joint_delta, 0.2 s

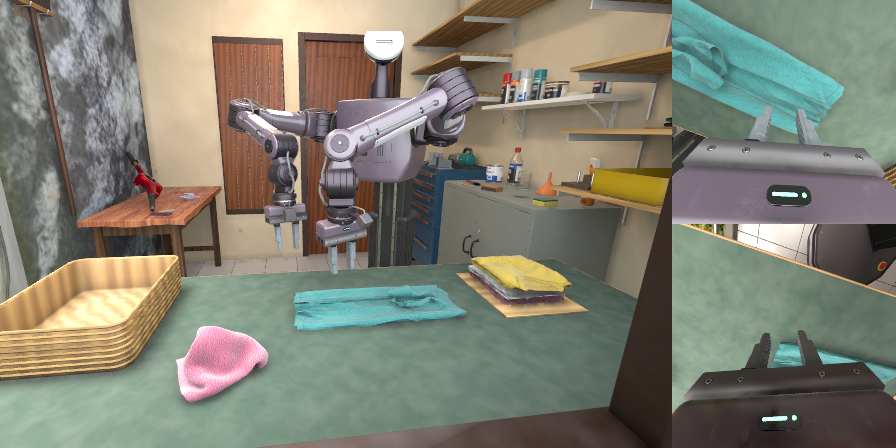R joints 100 32 -112 105 -66 2 103, 459 -98 125, 4 8 -100, -86 51 1, 38. L joints 107 20 -126 81 -63 26 31, 531 126 134, -11 -3 -99, 86 -51 -8, 35. Torso joints 761. Base. Camera 1202 509 453, -83 -49 -27, -51 86 0

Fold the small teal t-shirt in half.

R490480500494525464566500 L489476495461515500440505 B500500500
